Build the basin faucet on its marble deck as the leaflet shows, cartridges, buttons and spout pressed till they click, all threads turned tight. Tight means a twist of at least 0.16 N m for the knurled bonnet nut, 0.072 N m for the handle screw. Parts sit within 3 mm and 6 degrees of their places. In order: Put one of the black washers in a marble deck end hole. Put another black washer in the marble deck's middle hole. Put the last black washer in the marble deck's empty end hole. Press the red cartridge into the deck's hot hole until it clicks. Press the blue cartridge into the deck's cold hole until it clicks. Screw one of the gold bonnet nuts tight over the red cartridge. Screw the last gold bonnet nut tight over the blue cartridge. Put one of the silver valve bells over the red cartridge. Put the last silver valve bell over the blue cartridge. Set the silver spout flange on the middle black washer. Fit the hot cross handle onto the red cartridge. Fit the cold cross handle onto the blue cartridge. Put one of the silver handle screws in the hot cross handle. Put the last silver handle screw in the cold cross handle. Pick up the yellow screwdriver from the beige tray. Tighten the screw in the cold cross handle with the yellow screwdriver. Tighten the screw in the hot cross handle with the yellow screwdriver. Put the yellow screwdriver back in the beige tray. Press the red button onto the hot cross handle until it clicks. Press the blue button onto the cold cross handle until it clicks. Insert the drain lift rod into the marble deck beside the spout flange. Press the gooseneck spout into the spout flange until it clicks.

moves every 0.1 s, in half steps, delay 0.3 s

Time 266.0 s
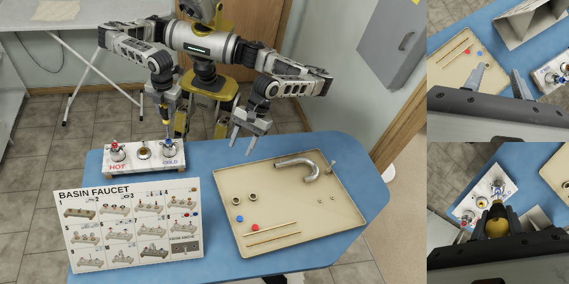C549 R468691440500600500589500454031e419648491 L530688400472588461419500558050e601665460

R499508502500606500500e502486507
R499508502500606500500e502484507
R499508502500606500500e504484506
R499508502502604501500e504486506
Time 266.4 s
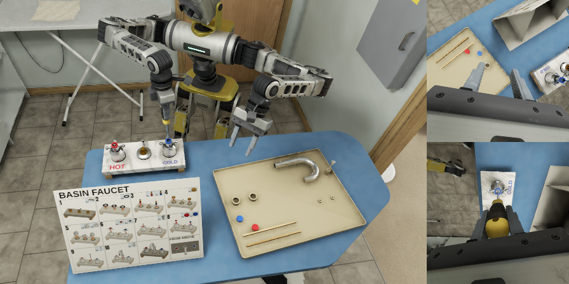C549 R468691440500600500531500405031e419644493 L530687400472588461419500558050e601666460

R499508502502604501500e506484506
R499508502500606500500e508482507
R501508503500606500500e510480508
R502508501502604501500
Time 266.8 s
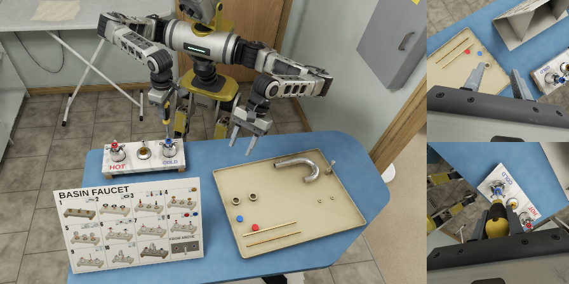C549 R468691440500600500456500410031e420640494 L530687400472588461419500558050e601665460

R502508501502604501500
R502508501502606501500
R502508501500606500500
R502508501500606500500
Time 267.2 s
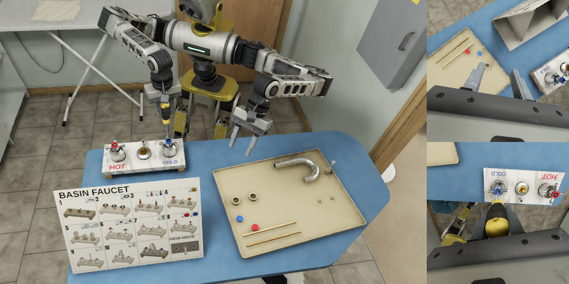C549 R468691441500600500405500467031e421636496 L530687400472588461419500558050e601665460

R503508499502604501500e520478509
R503508499502604501500e524478510
R503508499500606500500e522480509
R501508498500606500500e520480509
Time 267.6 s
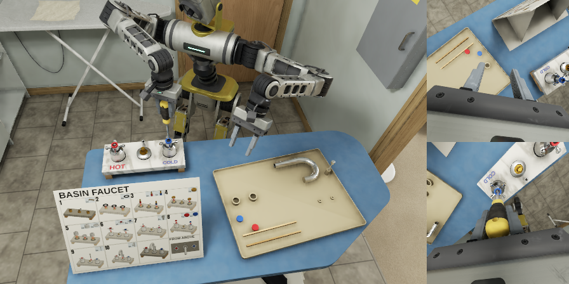C549 R469691441500600499410501544031e424632498 L530687400472588461419500558050e601665460

R501508498500606500500e523480507
R501508498500598500500e523484507
R501508498500562500500e515492505
R500506500e508496501
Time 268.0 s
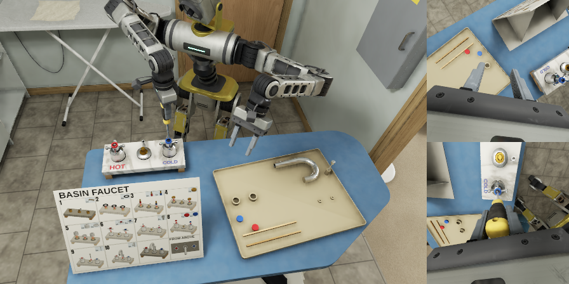C549 R469691440500600499466501594031e429627500 L530687400472588461419500558050e601665460

R500498500
R500488500502494501500
R500486500502458501500
R499494502500416500500
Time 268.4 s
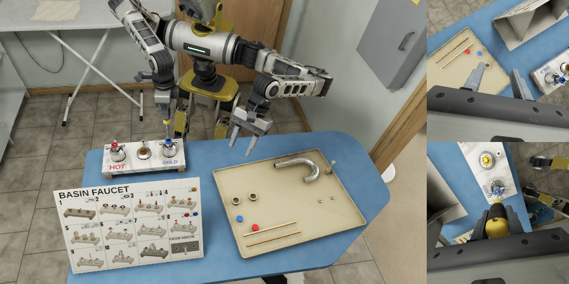C549 R469691440500600499502501600031e432625502 L530687400472588461419500558050e601666460

R497500501501396498500
R497500501500394500500
R499498502500394500500
R499500502500394500500
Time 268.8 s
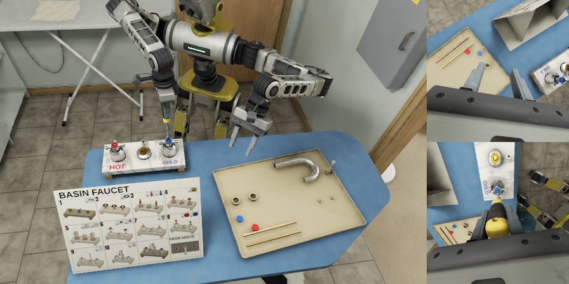C549 R469689440500600500461500592031e430626501 L530687399472588461419500558050e601665460

R497500501500394500500e484518493
R498500499500394500500
R500500500500392500500
R498500499500392500500
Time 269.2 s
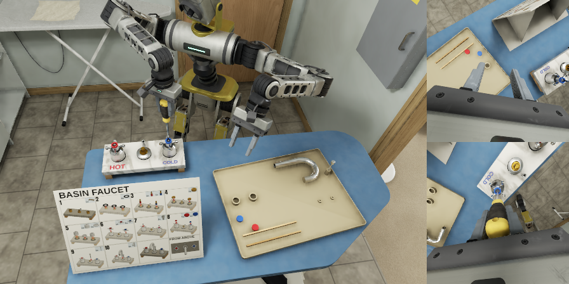C549 R469689441500600500407500537031e425631498 L530687399472588461419500558050e601665460

R498500499500394500500
R498500499500394500500e492516493
R498500499500394500500
R501498498500394500500
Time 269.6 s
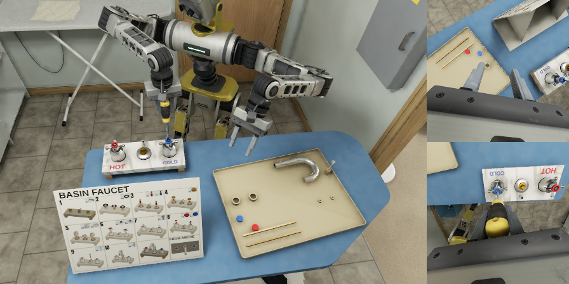C549 R468689441500600500409500458031e422636496 L530688399472588461419500558050e601665460

R499500497502394501500
R499500497500392500500
R501500498500392500500
R500500500500394500500e498512493
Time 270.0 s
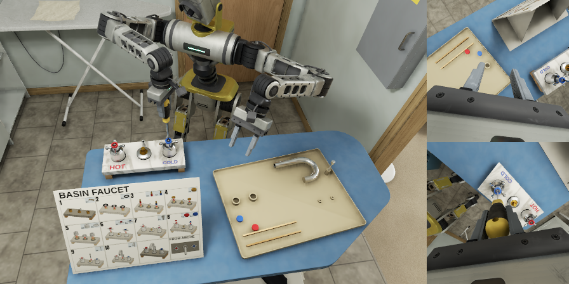C549 R468689440500600500466500406031e420640495 L530688399472588461419500558050e601666460

R501500498500394500500
R501500498500394500500
R503500499502394501500
R503500499500392500500
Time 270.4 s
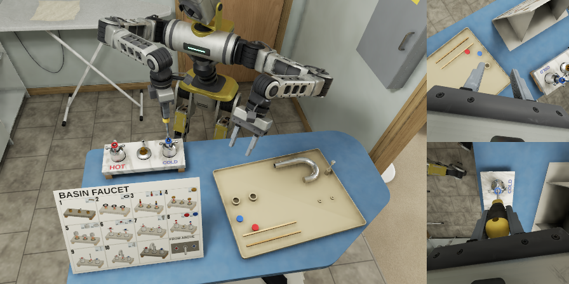C549 R468689440500600500544500410031e419644493 L530687399472588461419500558050e601665460

R503500499500392500500
R502500501500400500500
R500506500499438502500e501504498
R500512500500480500500
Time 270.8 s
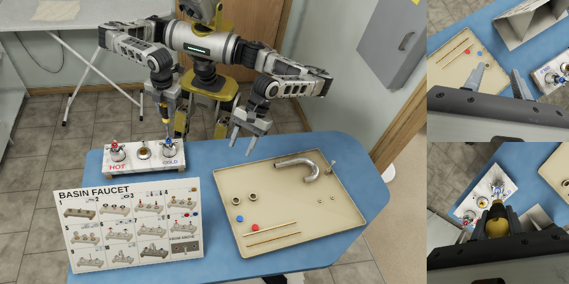C549 R468689440500600500595500470031e419647491 L530688399472588461419500558050e601665460

R500512500500514500500
R500512500500528500500
R500508500500522500500
hold
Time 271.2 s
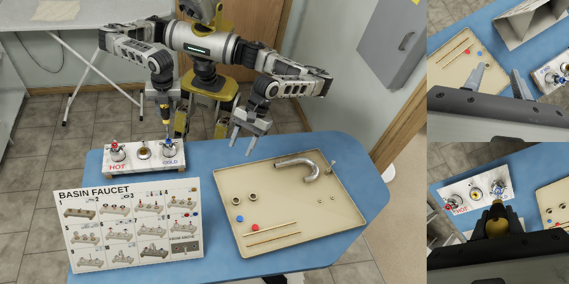C549 R468691440500600500600500505031e419649490 L530688399472588461419500558050e601666460

hold
R498508499500544500500
R498508499500586500500
R497508501500604500500
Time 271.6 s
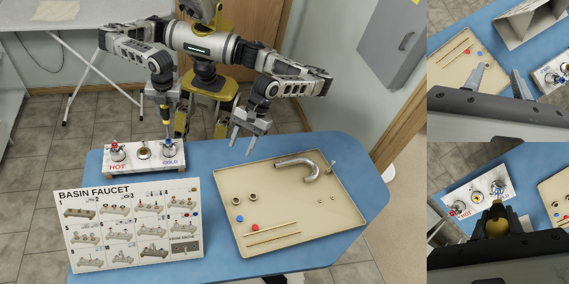C549 R468691440500600500600500493031e419649490 L530687400472588461419500558050e601665460

R497508501500606500500e500484506
R497508501500604500500e502482507
R499508502500604500500e500486506
R499508502500606500500e503486505
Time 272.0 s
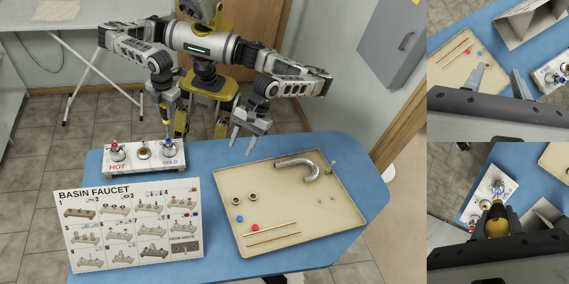C549 R468691440500600500584500445031e418648491 L530688400472588461419500558050e601666460

R499508502502606501500e504486506
R500508500502606501500e504486506
R499508502500606500500e504484506
R499508502500604500500e504484508
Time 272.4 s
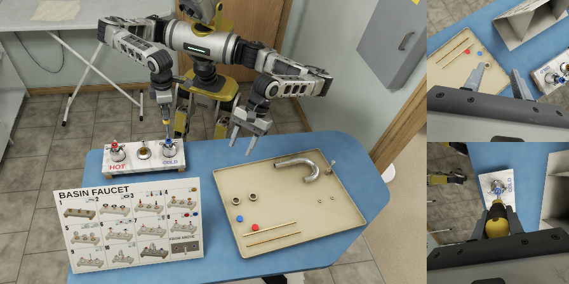C549 R468691440500600499512499401031e419644493 L530688400472588461419500558050e601665460

R499508502500604500500e506484508
R502508501502606501500e508482507
R502508501502606501500e511482506
R502508501500606500500e510482508
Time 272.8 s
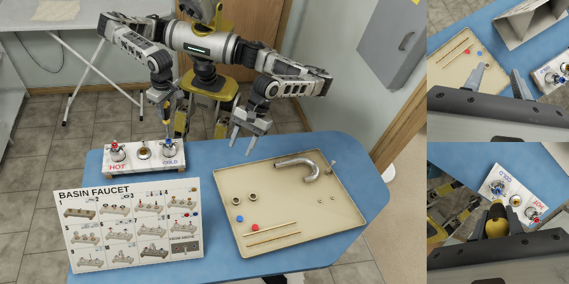C549 R468691441500600500439500421031e420640494 L530688400472588461419500558050e601666460

R502508501500606500500e512482508
R502508501500604500500e515480507
R503508499502604501500e516480507
R503508499502606501500
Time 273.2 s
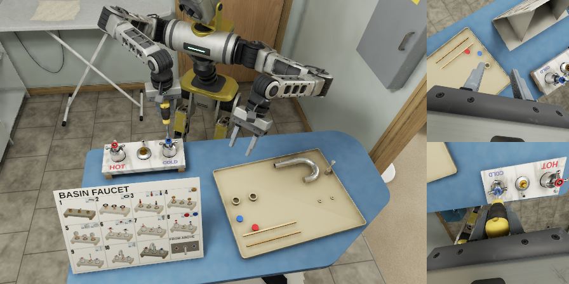C549 R468691441500600499401500487031e421636496 L530688400472588461419500558050e601666460

R503508499500606500500
R500508500500604500500
R501508498500604500500
R501508498502606501500
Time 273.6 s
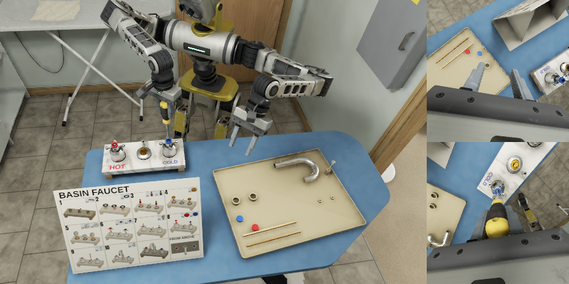C549 R469691441500600500420500560031e425631498 L530687400472588461419500558050e601665460

R501508498502598501500
R500508500500562500500
R500506500500524500500
R500498500
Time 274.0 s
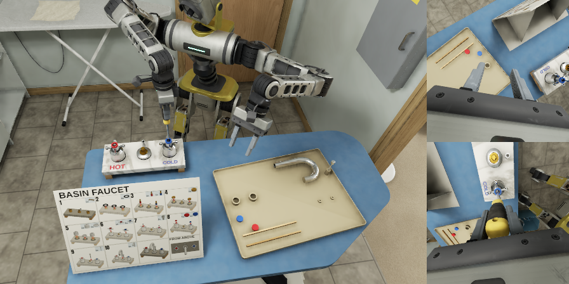C549 R469691440500600500484500599031e429627500 L530688400472588461419500558050e601665460

R500488500502494501500
R500486500500456500500e498500499
R501494503500416500500
R499500502500398500500
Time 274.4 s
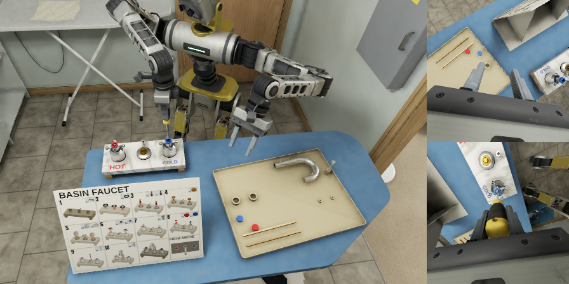C549 R469691440500600500502500600031e430626501 L530688399472588461419500558050e601665460

R497500501500394500500
R497500501500394500500
R499500502500394500500
R497500501500392500500
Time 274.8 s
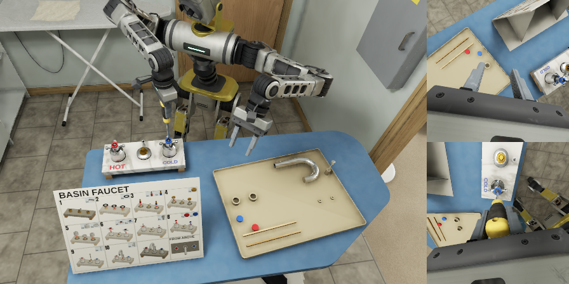C549 R469689440500600500444500583031e428628500 L530687399472588461419500558050e601665460

R498500499500392500500
R498500499500394500500e490516492
R498498499500394500500
R498498499500394500500
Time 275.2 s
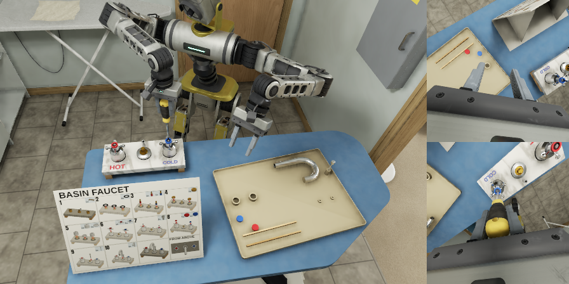C549 R468689441500600500401500517031e423633497 L530687399472588461419500558050e601665460

R498500499500394500500
R498500499500394500500
R500500500500392500500
R501500498500392500500
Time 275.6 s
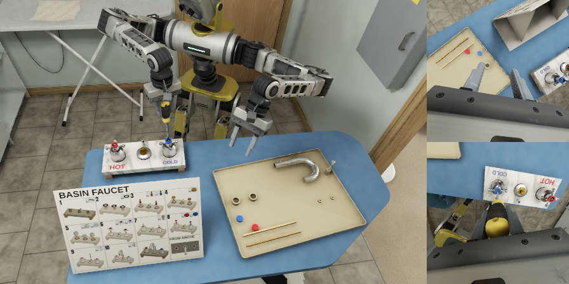C549 R468689441500600500419500442031e421637496 L530688399472588461419500558050e601665460

R499500497500394500500e498514493
R499500497500394500500
R501500498500394500500
R501500498500394500500
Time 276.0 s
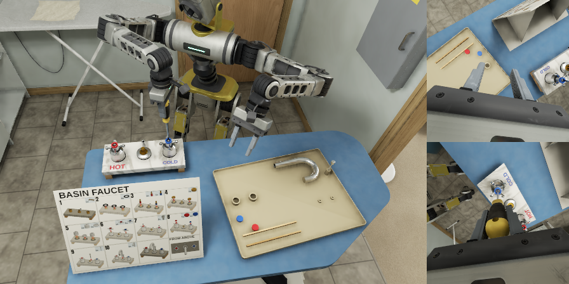C549 R468689440500600500486500401031e419642493 L530688399472588461419500558050e601665460

R503500499500392500500
R503500499499392502500
R503500499499394502500e504508495
R503500499502394501500
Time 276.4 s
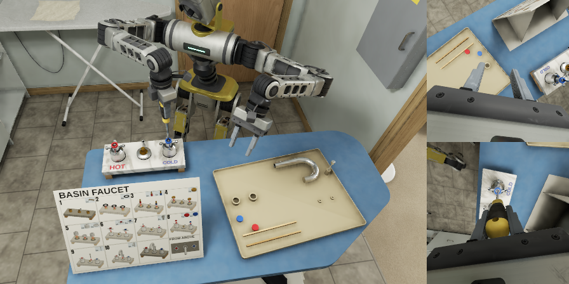C549 R468689440500600500561500421031e419645492 L530688399472588461419500558050e601665460

R502500501502400501500
R500506500500438500500
R500512500
R500514500500512500500
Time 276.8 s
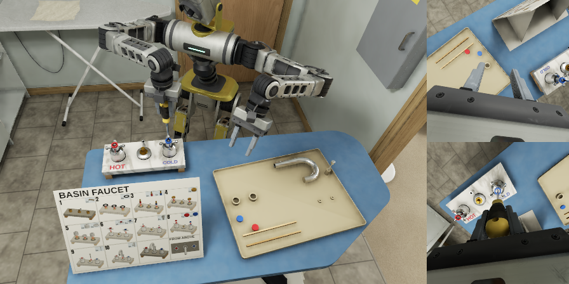C549 R468689440500600500599500488031e419648491 L530688399472588461419500558050e601666460

R500512500500528500500
R500508500500522500500
hold
hold
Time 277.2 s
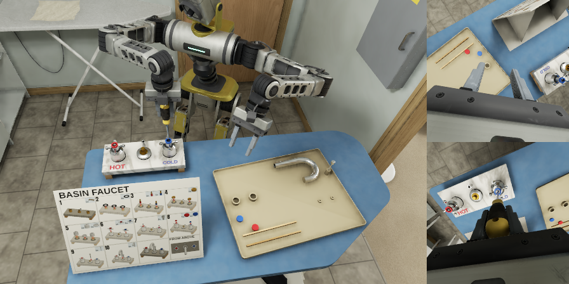C549 R468691440500600500600500499031e419650490 L530687400472588461419500558050e601666460

hold
R498508499500544500500
R498508499500588500500
R497508501500604500500e498486506
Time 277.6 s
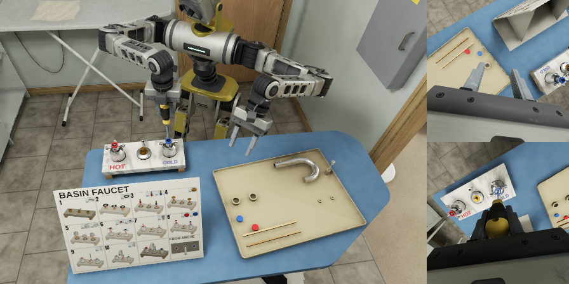C549 R468691440500600500600500493031e418650490 L530688400472588461419500558050e601666460

R497508501500604500500e498484508
R497508501500604500500e500486506
R497508501500606500500e500486506
R499508502500606500500e500486506
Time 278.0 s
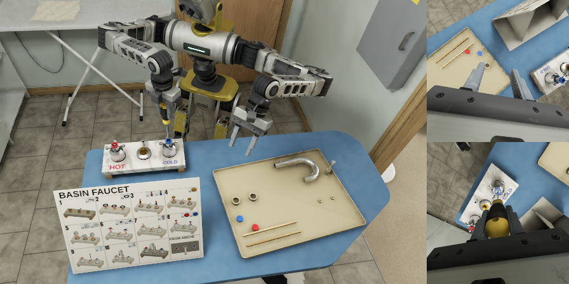C549 R468691440500600500578500438031e418648491 L530687400472588461419500558050e601665460

R499508502500606500500e503486505
R500508500502606501500e504486506
R500508500502604501500e506484506
R499508502500604500500
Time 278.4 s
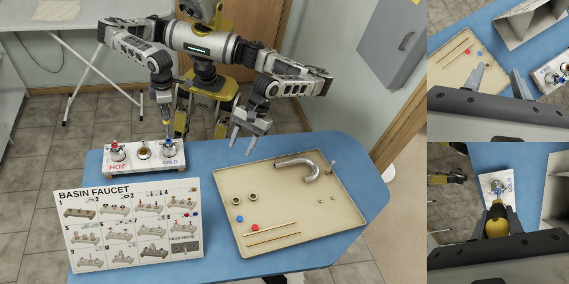C549 R468691440500600499512499401031e418644493 L530687400472588461419500558050e601665460

R501508503500606500500
R502508501500606500500
R502508501500606500500
R502508501500606500500
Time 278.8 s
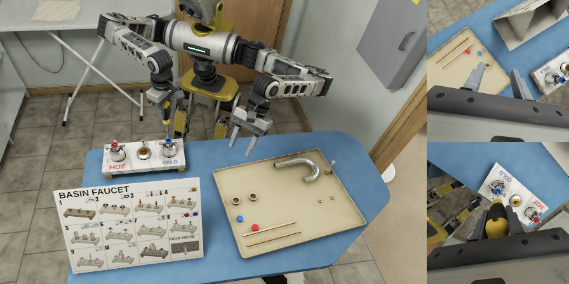C549 R468691441500600500439500421031e419641494 L530688400472588461419500558050e601665460

R502508501500604500500e512478508
R503508499500604500500e516478509
R503508499502606501500e516480507
R501508498500606500500e516480507
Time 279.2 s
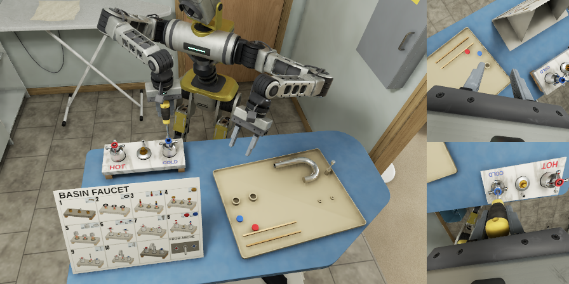C549 R468691441500600499403500477031e421637496 L530687400472588461419500558050e601665460

R500508500500606500500e516480509
R501508498500606500500e518482508
R501508498502604501500e521482507
R501508498502604501500e523480507
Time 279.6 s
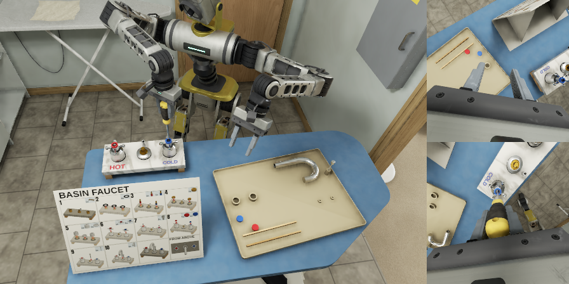C549 R469691441500600499420500560031e424632498 L530687400472588461419500558050e601665460

R501508498500598500500
R500508500500562500500
R500506500500524500500
R500498500
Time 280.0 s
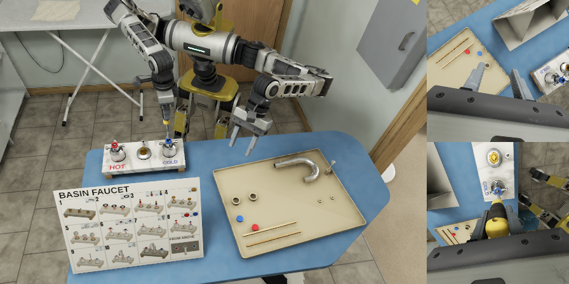C549 R469691440500600500484500599031e428628500 L530687400472588461419500558050e601665460

R500488500502494501500
R500486500502456501500
R501494503500416500500
R499500502500398500500
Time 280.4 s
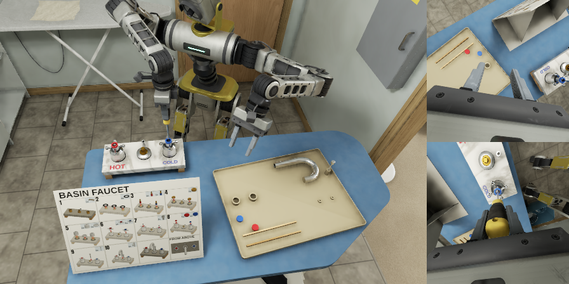C549 R469691440500600500502500600031e430626501 L530688399472588461419500558050e601665460

R497500501500394500500
R499500502500394500500
R499500502500394500500
R498500499500392500500
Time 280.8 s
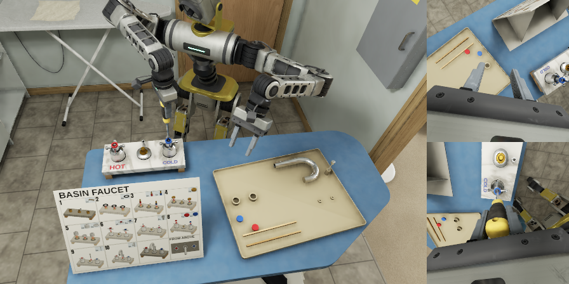C549 R469689441500600500453500588031e427629499 L530687399472588461419500558050e601665460

R498500499500392500500e487516494
R498498499500394500500
R497500501500394500500
R498500499500394500500
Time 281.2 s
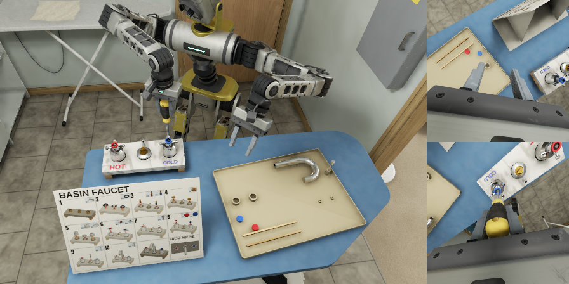C549 R469689441500600500401500517031e423634497 L530687399472588461419500558050e601665460

R498500499500394500500
R499500497500394500500
R499500497500394500500
R499500497502392501500e500514494
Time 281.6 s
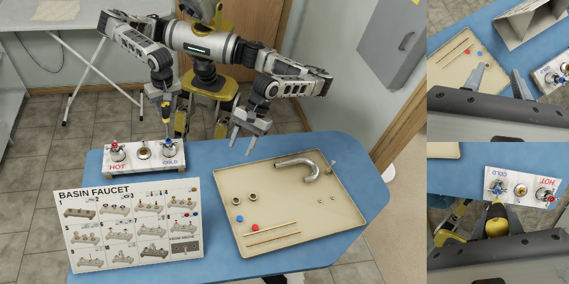C549 R468689441500600500419500441031e420638495 L530688399472588461419500558050e601665460

R501500498502392501500
R501500498500394500500
R501500498500394500500
R500500500500394500500
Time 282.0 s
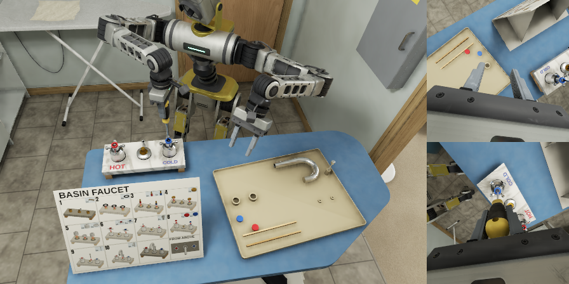C549 R468689440500600500486500401031e419642493 L530688399472588461419500558050e601665460

R503498499500392500500
R503500499500392500500
R501500498500394500500
R502500501500394500500e501506496
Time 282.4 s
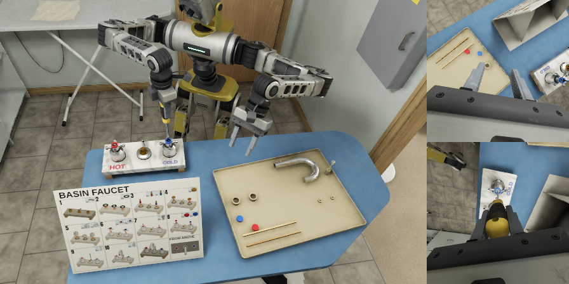C549 R468689440500600500561500421031e419646492 L530688399472588461419500558050e601665460

R502500501500400500500
R502506501499438502500
R500512500
R500514500500512500500
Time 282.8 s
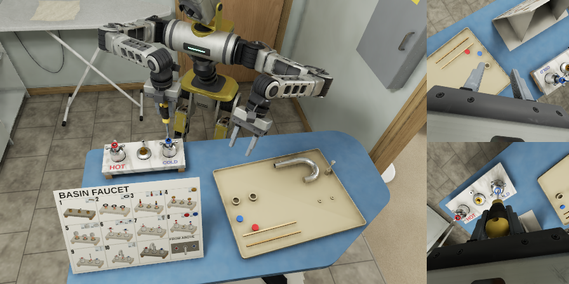C549 R468689440500600500599500489031e419649490 L530688399472588461419500558050e601666460

R498512499500528500500
R498508499500522500500
hold
hold
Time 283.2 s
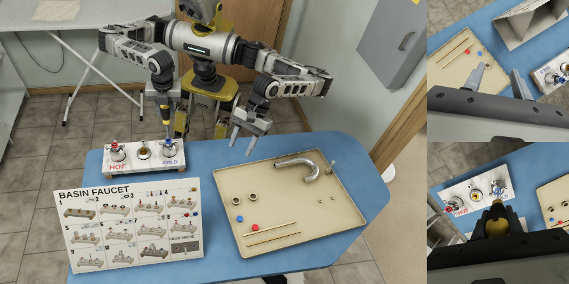C549 R469691440500600500600500500031e418650490 L530687400472588461419500558050e601665460

hold
R498508499502544501500
R498508499502588501500
R497508501500604500500
R497508501500604500500
